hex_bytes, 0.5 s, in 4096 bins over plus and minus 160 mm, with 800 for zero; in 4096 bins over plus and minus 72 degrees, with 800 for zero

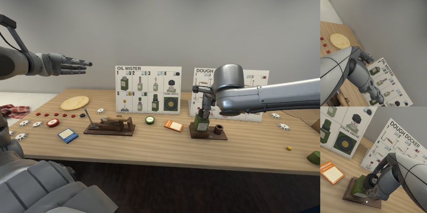R 209 346 430, -1 100 -1, 24 1 97, 29, tips 13 18 134, 17 78 136, 7 48 68, -11 47 60. L -298 136 470, 75 25 62, 66 -32 -68, 104, tips 9 10 133, 25 -112 135, 6 -113 135, -11 -113 131. Base. Camera 494, 0 59 81, 100 0 0

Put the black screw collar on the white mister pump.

7F080C8097FB800E6CDDF800800800800800800800800800800800800800800800800800800000800800800800800800800800800800800800800800800
